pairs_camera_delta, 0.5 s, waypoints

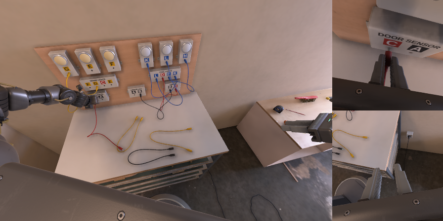R 473 60 486, -38 8 92, 81 -45 37, 25. L -490 -54 861, -14 3 99, 98 -16 14, 11. Base. Head 12 50. Camera 744, 0 -64 -77

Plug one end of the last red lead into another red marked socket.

R: position x=+0 y=-1 z=+1 rotation rx=-0.1 ry=+0.0 rz=+0.0 | L: position x=-4 y=-13 z=+10 rotation rx=+0.3 ry=+0.0 rz=-0.1 grip=-11
